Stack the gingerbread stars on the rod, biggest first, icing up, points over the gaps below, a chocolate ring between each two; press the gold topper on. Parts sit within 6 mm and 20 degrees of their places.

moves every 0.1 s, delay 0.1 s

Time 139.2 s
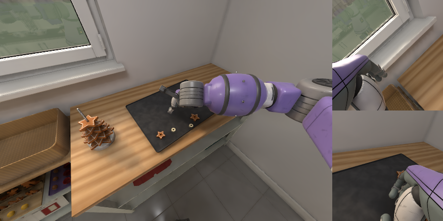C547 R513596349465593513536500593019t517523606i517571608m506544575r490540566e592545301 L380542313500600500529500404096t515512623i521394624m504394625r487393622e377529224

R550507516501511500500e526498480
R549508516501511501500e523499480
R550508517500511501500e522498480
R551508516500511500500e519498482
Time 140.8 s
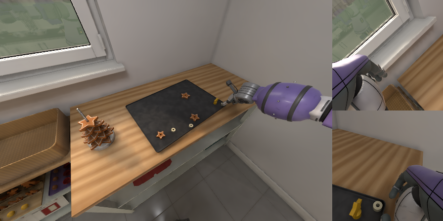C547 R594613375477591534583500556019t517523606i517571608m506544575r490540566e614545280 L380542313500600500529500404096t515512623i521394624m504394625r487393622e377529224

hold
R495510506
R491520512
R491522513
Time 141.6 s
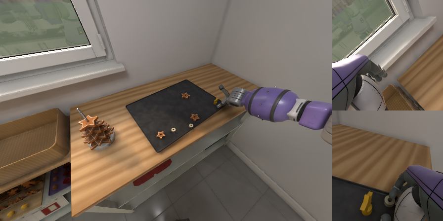C547 R590623380477591534583500556019t517523606i517571608m506544575r490540566e608551286 L380542313500600500529500404096t515512623i521394624m504394625r487393622e377529224

R500509501
R499505500
R499503499
R496502497499500500500
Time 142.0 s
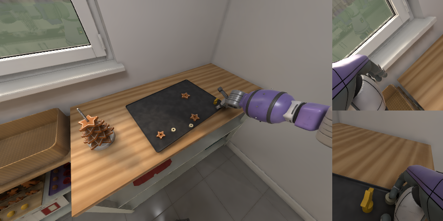C547 R590626381477591534583500556019t517523606i517570607m506544575r490540566e607552286 L380542313500600500529500404096t515512623i521394624m504394625r487393622e377529224

R492502495
R490502494
R488502493
R488502493i499501502
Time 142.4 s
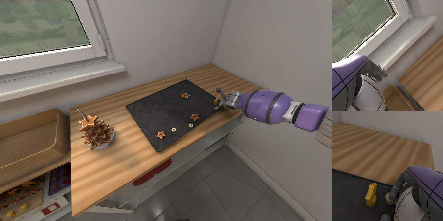C547 R587626379477591534583500556019t517523606i517570607m506544575r490540566e607552286 L380542313500600500529500404096t515512623i521394624m504394625r487393622e377529224

R488502493
R489502494e499498501
R490501494
R494494497
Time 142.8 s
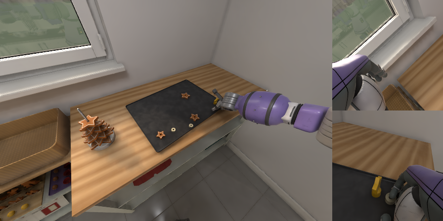C547 R582626377477591534583500556019t517523606i517570608m506544575r490540566e607553286 L380542313500600500529500404096t515512623i521394624m504394625r487393622e377529224

R500488500
R510487505
R517493507i500499499
R513497505
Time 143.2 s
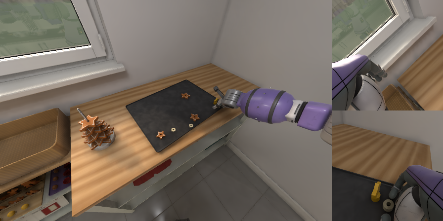C547 R584622377477591534583500556019t517523606i517571609m506544575r490540566e608551286 L380542313500600500529500404096t515512623i521394624m504394625r487393622e377529224

R505500502
hold
hold
R499500500
hold
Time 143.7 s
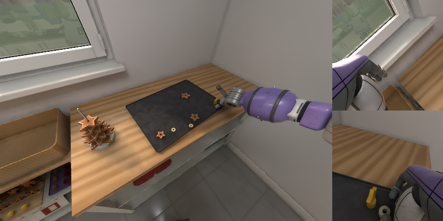C547 R586622378477591534583500556019t517523606i517570608m506544575r490540566e608550285 L380542313500600500529500404096t515512623i521394624m504394625r487393622e377529224

hold
R499500500
hold
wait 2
R500507502
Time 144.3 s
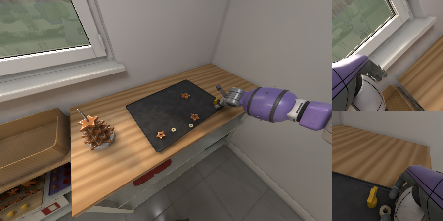C547 R586622378477591534583500556019t517523606i517570608m506544575r490540566e608550285 L380542313500600500529500404096t515512623i521394624m504394625r487393622e377529224

R499514503
R499516503
R499513502t500503500i500497500
R500508500t501505500i501495500
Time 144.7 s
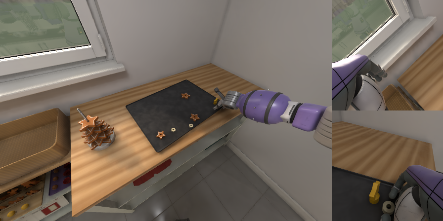C547 R586627379477591533583500556019t517523606i517570608m506544575r490540566e606553287 L380542313500600500529500404096t515512623i521394624m504394625r487393622e377529224

R500504500i501495500
Ri501495500
Rt500502500i500495500
Rt500502500i500495500
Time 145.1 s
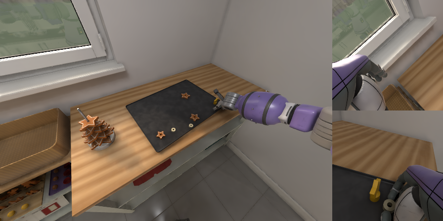C547 R586628380477591534583500556011t518527606i518565608m506544575r490540566e605554287 L380542313500600500529500404096t515512623i521394624m504394625r487393622e377529224

Rt500503500i501495500
R500500499t499500500i500499500
R500492499t499501499i500498499m500500499r500501499
R500481500t500504498i500496497m500500497r500500497e506488499
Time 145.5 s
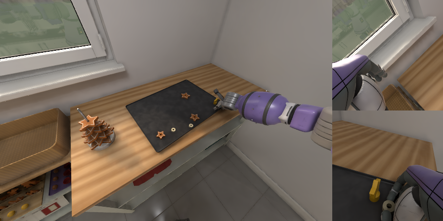C547 R586628379477591533583500556009t517528606i518562608m506544575r490540566e606554287 L380542313500600500529500404096t515512623i521394624m504394625r487393622e377529224

R500467500t501502499i501497498e509482498
R498461499t501502500m500500497r500500497
R485464495500496500500m500500497r500500497
R471470490500492500500m500500497
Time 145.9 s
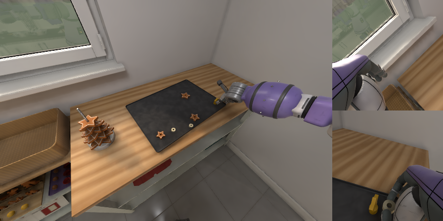C547 R584613379477591534583500556008t518530606i518562608m506544571r490540563e609548285 L380542313500600500529500404096t515512623i521394624m504394625r487393622e377529224

R461479486500490500500i500496499m500500497r500501498
R454484484500489500500t499502498m500500497r500501498
R452487483499488500500t499503498i500495498m500500497r500501498e496495505
R452488483499488500500t500501499i501496498r500501498e495495507
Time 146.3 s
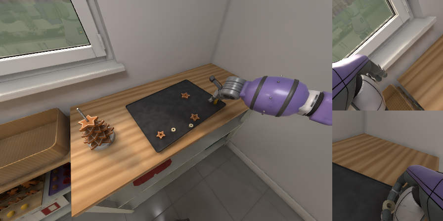C547 R566604372472591530573499569008t518530606i518562608m506544567r490541560e610545285 L380542313500600500529500404096t515512623i521394624m504394625r487393622e377529224

R452488483500488500500t500501499e493497509
R451488482500488500500e491499510
R452486483500488501500r500500501e489498511
R453488483499488501500m500500501e487499513
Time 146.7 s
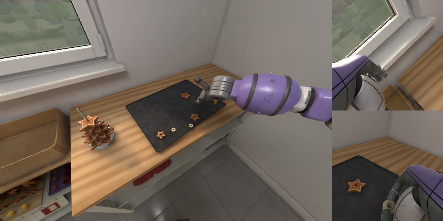C547 R544599364467591525559499581008t518530606i518562608m506544566r490542558e607544289 L380542313500600500529500404096t515512623i521394624m504394625r487393622e377529224

R453488483499488500500e485500515
R451486483500488500500e482499516
R451486483500488500500e480498517
R452487483500488500500e478497517
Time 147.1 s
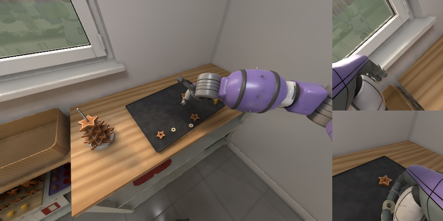C547 R523593356464591518543500590008t518530606i518562608m506544567r490542559e601543295 L380542313500600500529500404096t515512623i521394624m504394625r487393622e377529224

R451488482500488501500e476498517
R452487483500488501500e475497516
R451488483499488500500e471497517
R451486483500488500500e468495517
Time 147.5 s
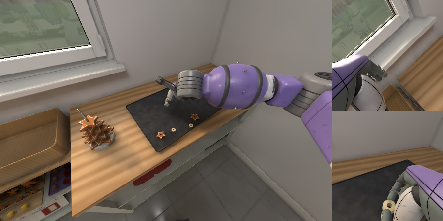C547 R502587348461591511526500597008t518530606i518562608m506544567r490542559e590542302 L380542313500600500529500404096t515512623i521394624m504394625r487393622e377529224

R451487483500488500500e467495515
R452487483500488500500e466495513
R451486483500488501500e465494512
R451488483500488501500e464494510
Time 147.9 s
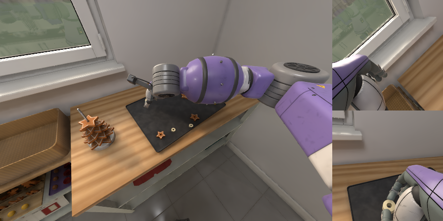C547 R480582341460592503508500600008t518530606i518562608m506544567r490542559e575540309 L380542313500600500529500404096t515512623i521394624m504394625r487393622e377529224

R452487483500488500500e463494508
R451486482500488500500e461493506
R452488482500488500500e461493504
R451486483500488501500e461492502
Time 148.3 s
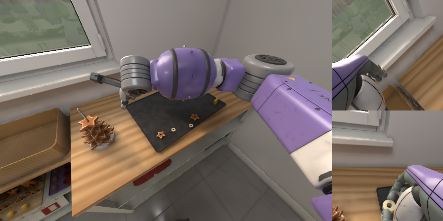C547 R459576333460592496490500599008t518530606i518562608m506544567r490542559e558537313 L380542313500600500529500404096t515512623i521394624m504394625r487393622e377529224

R450489484500488501500e459494499
R450492485500488500500e459496497
R454495487500489500500t500502499i500495498m500500499r500500499e461498495
R461499489500491501500t500503499m500501498e468500494
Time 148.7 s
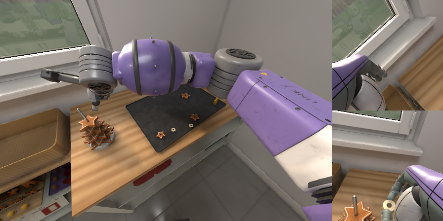C547 R437572325462592488472501596008t518530606i518562608m506544567r490542559e540534313 L380542313500600500529500404096t515512623i521394624m504394625r487393622e377529224

R477499494500495501500i501494497r500501498
Rt500504498i501493497m500501498r500501498
Rt500503498i501494497m500500498r500501498
R501500501501500501500t500501499i501496498
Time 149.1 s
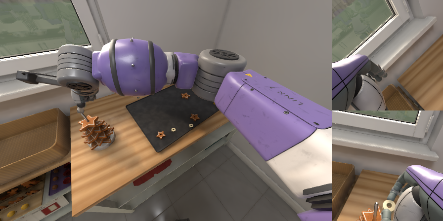C547 R429571323462591486466501594008t518530607i518562608m506545565r490543557e531534311 L380542313500600500529500404096t515512623i521394624m504394625r487393622e377529224

Rm500500501r500499501
R500500500500500500500m500500502
Rt499501499r500499502
R498500500m500499502
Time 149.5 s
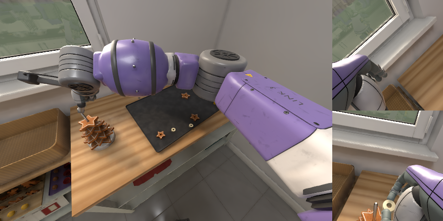C547 R429571323462591486466500594008t518530606i518562608m506545565r490542558e532534311 L380542313500600500529500404096t515512623i521394624m504394625r487393622e377529224

R488500499
R480501498
R484503499
R492505500
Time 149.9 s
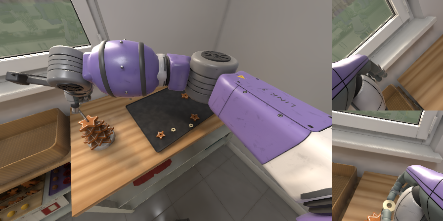C547 R423572323462591486466500594008t518530606i518562608m506544567r490542559e527534310 L380542313500600500529500404096t515512623i521394624m504394625r487393622e377529224

R498507500
R500510500
R500516500
R500523500
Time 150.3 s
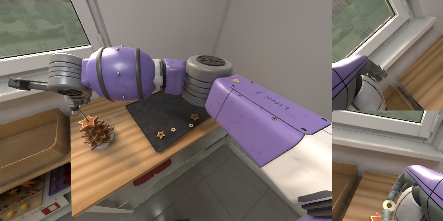C547 R422575323462591486466500594008t518530606i518562608m506544567r490542559e525536309 L380542313500600500529500404096t515512623i521394624m504394625r487393622e377529224

R500531500e500514499
R500535500e500516498
R500530500
R500519500i500497499r500500501
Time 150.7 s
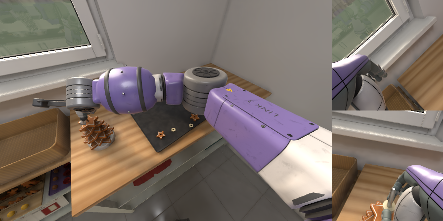C547 R422589323462591486466500594008t518530606i518562608m506544567r490542559e525542308 L380542313500600500529500404096t515512623i521394624m504394625r487393622e377529224

R500509500t500501500i500499500r500500501
R500502500t500499500i500501500r500500499
Rt500498500i500501500r500500499
Rt500497500i500502499
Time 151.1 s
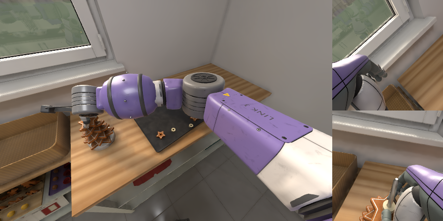C547 R422592323462591486466500594009t518530607i518563609m506544567r490542559e525545308 L380542313500600500529500404096t515512623i521394624m504394625r487393622e377529224

Rt500497500i500502499
Rt499494500i499507499m500500501r500500501
Rt499496500i499506500m500500504r500499504
Rt499498500m500500506r500499505
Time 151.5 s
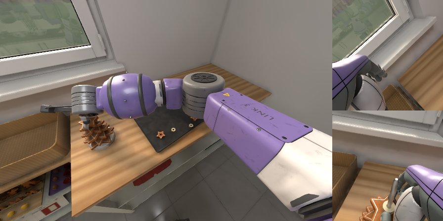C547 R422592323462591486466500594016t517525607i517567607m506544567r490542559e525545308 L380542313500600500529500404096t515512623i521394624m504394625r487393622e377529224

R501499500r500499505
Rm500500504r500499504
hold
hold
R508488502r500500501
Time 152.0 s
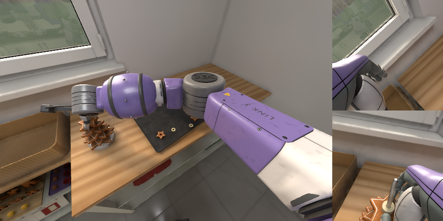C547 R422592323462591486466500594018t517524607i517570608m506543574r490540565e525545308 L380542313500600500529500404096t515512623i521394624m504394625r487393622e377529224

R518477506
R532481513500501500500e531487510
R544491519500503500500t500497500i500503500e542492510
R549500524499505500500t499493500i499507500e545499508
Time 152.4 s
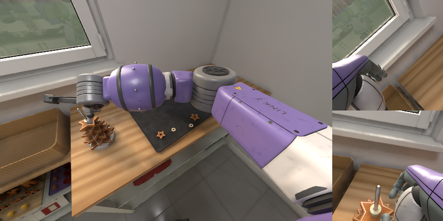C547 R430586326461591487467499594018t517524607i517570608m506543574r490540566e533542311 L380542313500600500529500404096t515512623i521394624m504394625r487393622e377529224

R549507526499508500500e543503504
R545511527500510499500e537505501
R543514528500511499500e533507499
R545517529500512500500e533508497
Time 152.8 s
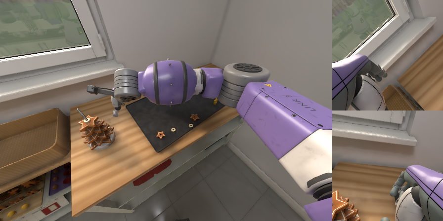C547 R451587337460591491477500597028t516517607i516577608m506543574r490540566e551542313 L380542313500600500529500404096t515512623i521394624m504394625r487393622e377529224

R544515529500512500500
R544515529500512500500
R544516529500512500500
R544516529500512500500e524504494
